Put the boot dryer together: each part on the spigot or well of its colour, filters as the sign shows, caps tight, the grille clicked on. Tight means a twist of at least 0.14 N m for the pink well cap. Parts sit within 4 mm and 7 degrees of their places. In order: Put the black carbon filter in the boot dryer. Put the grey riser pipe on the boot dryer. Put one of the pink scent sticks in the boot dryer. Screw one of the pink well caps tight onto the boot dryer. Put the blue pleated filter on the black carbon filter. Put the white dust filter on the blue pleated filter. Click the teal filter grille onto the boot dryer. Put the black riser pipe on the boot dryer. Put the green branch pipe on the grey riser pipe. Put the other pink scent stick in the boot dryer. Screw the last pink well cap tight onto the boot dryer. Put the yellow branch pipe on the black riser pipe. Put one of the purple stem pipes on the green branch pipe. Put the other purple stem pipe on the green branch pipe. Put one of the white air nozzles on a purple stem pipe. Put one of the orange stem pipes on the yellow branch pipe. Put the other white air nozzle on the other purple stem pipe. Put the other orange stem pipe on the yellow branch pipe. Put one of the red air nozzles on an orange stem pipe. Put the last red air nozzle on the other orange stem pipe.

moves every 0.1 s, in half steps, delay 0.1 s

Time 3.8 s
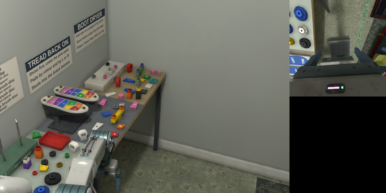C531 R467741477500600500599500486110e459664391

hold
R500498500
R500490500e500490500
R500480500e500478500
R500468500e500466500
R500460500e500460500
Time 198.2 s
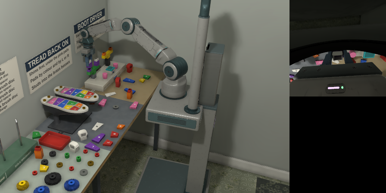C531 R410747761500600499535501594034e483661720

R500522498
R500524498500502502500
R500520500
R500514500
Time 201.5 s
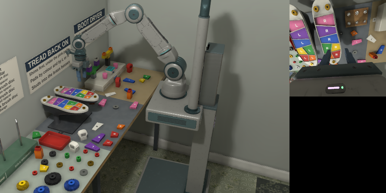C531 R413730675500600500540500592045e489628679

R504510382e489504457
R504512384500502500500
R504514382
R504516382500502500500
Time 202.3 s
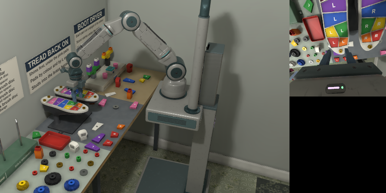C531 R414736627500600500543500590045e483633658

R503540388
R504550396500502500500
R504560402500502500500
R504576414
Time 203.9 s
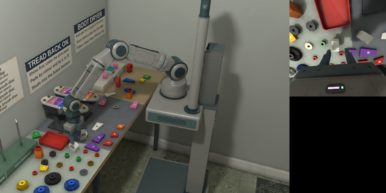C531 R415773587500600500546500589045e470661631

R489502498500504500492
R479508495500508500500
R481520497
R494528499
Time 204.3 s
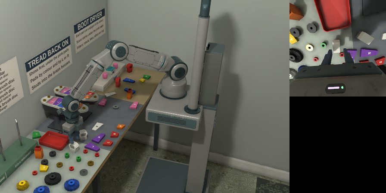C531 R413774587500600500548500588037e469663630

R500532500498502500500
R500532500
R500532500500500500500
R500528500
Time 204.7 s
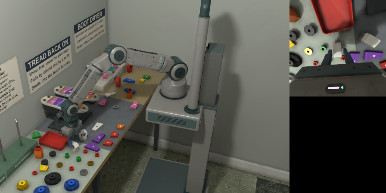C531 R412780587500600500550500587037e467667629

R502518500
hold
hold
R500498502500500500463
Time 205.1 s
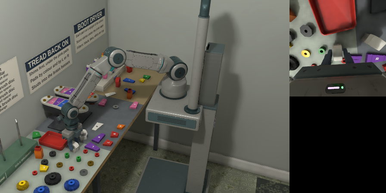C531 R412784587500600500549500587037e466670629

hold
R500500500
hold
hold
hold
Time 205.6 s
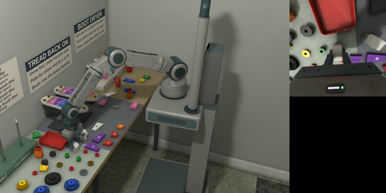C531 R412784587500600500549500587026e466670629

R500476502
R500450502
R499418504
R497404509
R495394519
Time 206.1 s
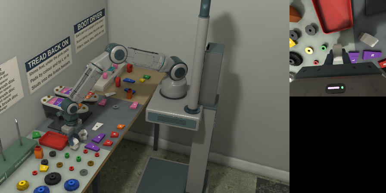C531 R412775587500600500549500587026e468664630

R496394533
R492398548
R488404561
R487416575
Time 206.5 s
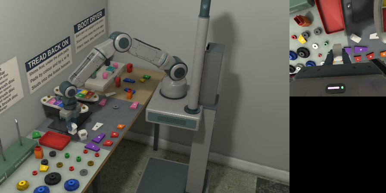C531 R411754593500600500549500587026e473650636

R486426586
R490438593
R489444599
R489454603
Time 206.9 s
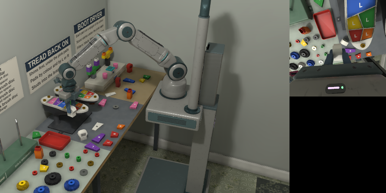C531 R409738610500600500549500587026e478640647

R490458607e517474562
R492466609
R493468611500502500500
R497474610500510500500
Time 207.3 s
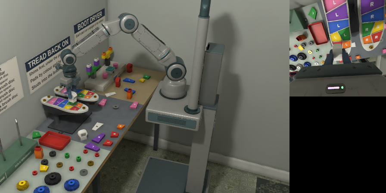C531 R407730631500600500549500587026e482634660

R497478610500520500500
R497480612500530500500
R497482614500534500500
R499486614502536500500
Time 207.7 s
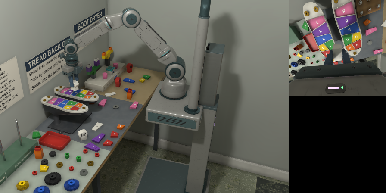C531 R406725654500600500560501580026e485631669

R499488614502538500500
R501488611500540500500
R501490613500540500500
R503492615500540500500
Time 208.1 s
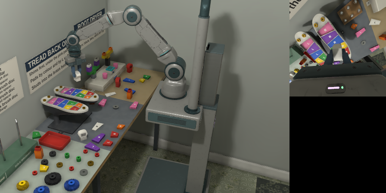C531 R406722677500600500579500561026e487630676

R505494615500540500500
R505494613500542500500
R507496612500542500500
R507500614500542500500e496516545
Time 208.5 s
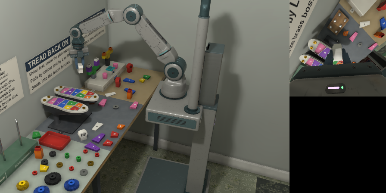C531 R407720700500600500593500536026e488631683

R509502614502542500500e496520547
R511502614502540500500e494522546
R513504613500540500500
R515506613500538500500
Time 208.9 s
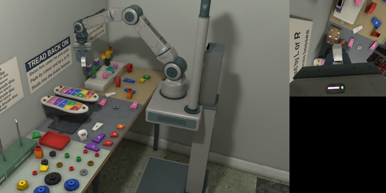C531 R409721723500600500600500508026e487635692

R517512613500538500500
R517518609500536500500
R518524603500532500500
R516536582502528500500
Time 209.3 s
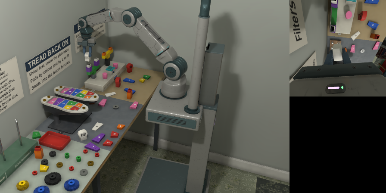C531 R412723746500600499598500481026e485642702

R514546556500522500500
R507544527500512502500
R504538511
R500526500
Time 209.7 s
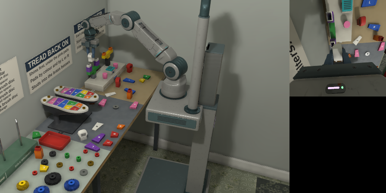C531 R415731759500600500594500466026e483648709

R500518498
R500510498
R500506500
hold
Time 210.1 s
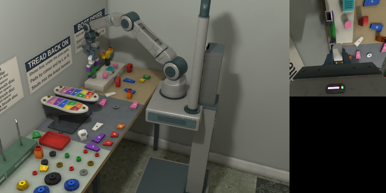C531 R415735759499600500594501466026e483649709

hold
hold
hold
R490502504500502500500
R481504507
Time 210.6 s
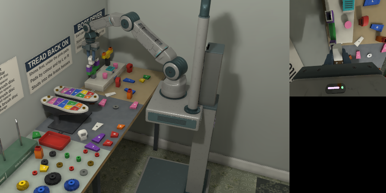C531 R415736759499600500594501466026e483650709

R475508508
R477512508
R485516505
R494520503
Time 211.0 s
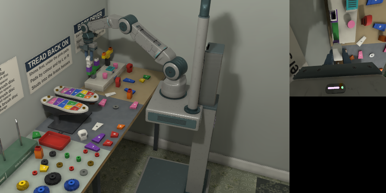C531 R411737761500600500594500465026e480655711

R500522500
R502522500500502500500
R502520500
R500514500
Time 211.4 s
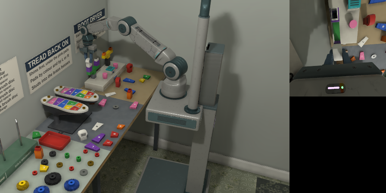C531 R410742761499600500594500465026e478658711

hold
R500504500
hold
hold
R502504500500500500514
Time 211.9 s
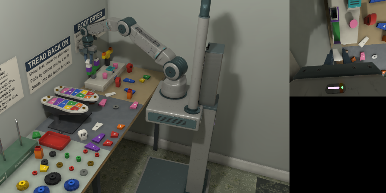C531 R410743761500600500593500464026e478658711

hold
R500502500
hold
R500488500
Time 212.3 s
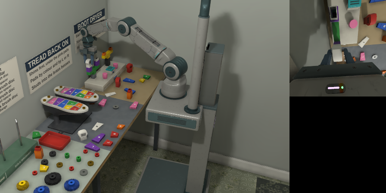C531 R410744761500600500593500464040e478658711

R500468500
R506448497
R517440493
R538450483500500500506
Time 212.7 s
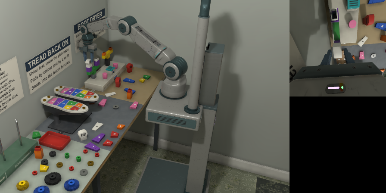C531 R411738761499600500593501464040e479656710

R564466471
R587482461
R598492457500498500500
R600500456
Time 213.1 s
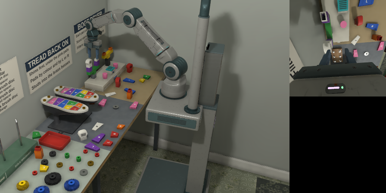C531 R422730755499600500593501464046e488641705

R600506455
R600510455e562444473
R600512455
R600516455
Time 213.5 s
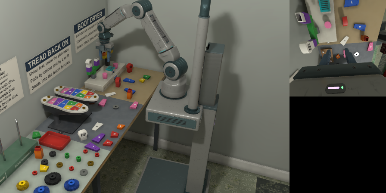C531 R442731746499600500594501465046e501626698

R598520455500498498500
R596528455
R595538459
R587552463
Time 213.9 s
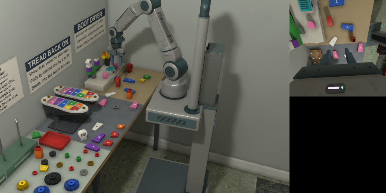C531 R462735737499600500594501466046e512618693

R577564466
R564578471
R547590478500500498500
R530592487
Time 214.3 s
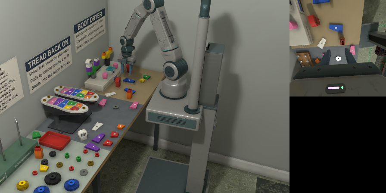C531 R478748730499600500594501466046e514618694

R515582493
R506564497
R502548498
R500532500
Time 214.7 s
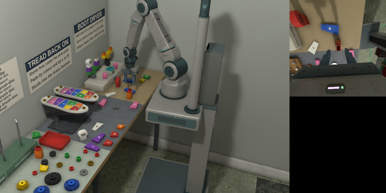C531 R483765728500600500594500466046e506625702

R500518500
hold
R500502500
hold
